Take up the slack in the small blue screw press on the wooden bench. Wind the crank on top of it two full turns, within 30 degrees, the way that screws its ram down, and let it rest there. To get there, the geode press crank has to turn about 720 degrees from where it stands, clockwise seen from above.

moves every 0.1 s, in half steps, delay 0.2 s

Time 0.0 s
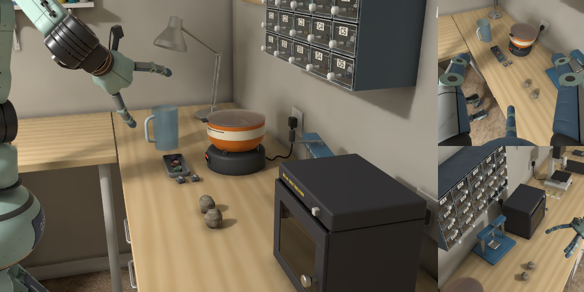C519 R451560519529554579577536447142t500418647i571541647m429541647e376495528

hold
Rt500508503i497498502m503498502
Rt500537510i482492507m517490507
Rt500569507i462482510m536479510
Rt500592489i451476507m547472507
Rt500580476i455477502m542475503
Rt500548478i472485499
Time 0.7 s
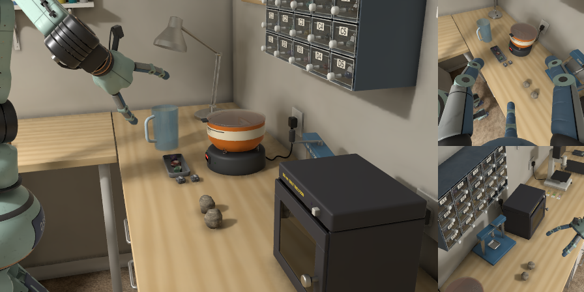C519 R451560519529554579577536447084t500466657i549531655m450529655e376495528

Rt500519488i494497500m506496500
Rt500506496i498499499m504498498
Rt500495503i495496492m509495491
Rt500485508i491492474m507497474
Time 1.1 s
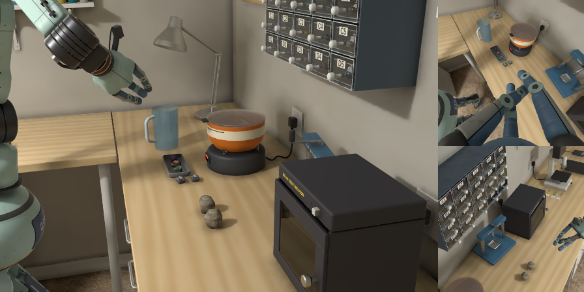C519 R451560519529554579577536447032t500529634i517514656m481510656e376495528

Rt500473513i499495459m500501458
Rt500478509i506500463m496503464
Ri507505474m494505477
Rt500489505i499502486m499503488
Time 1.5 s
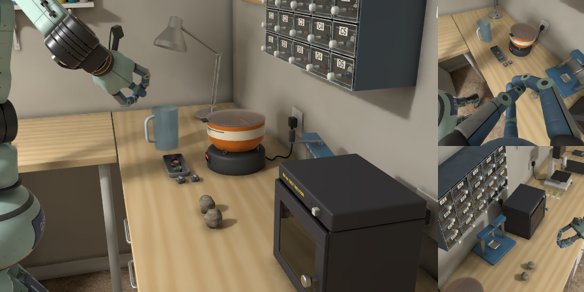C519 R451560519529554579577536447015t500520638i512504629m487505627e376495528

Rt500493503i503502497m497502495
Rt500496501i502501498m498501497
R510500499501508504500
R527500499504520510500
